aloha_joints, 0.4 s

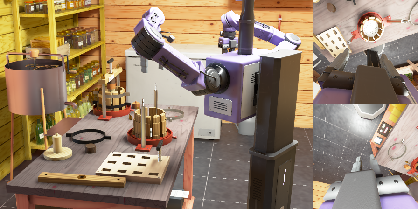R joints 152 81 61 130 -8 -139 -52, 330 -300 301, 0 0 -100, 39 92 0, 27. L joints 161 56 52 121 -9 -117 93, 360 221 341, 0 0 -100, 0 -100 0, 94. Torso joints 699. Base. Camera -875 1520 712, 65 -70 -28, -73 -68 0
[2.817, 0.981, 0.901, 2.109, -0.153, -2.040, 1.617, 1.00, 2.648, 1.417, 1.069, 2.277, -0.144, -2.432, -0.907, 0.28, 0.699, 0.000, 0.000, 0.000]

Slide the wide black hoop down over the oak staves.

[2.573, 1.065, 1.021, 2.103, -0.304, -2.066, 1.273, 0.52, 2.646, 1.415, 1.069, 2.275, -0.147, -2.429, -0.910, 0.28, 0.699, 0.000, 0.000, 0.001]
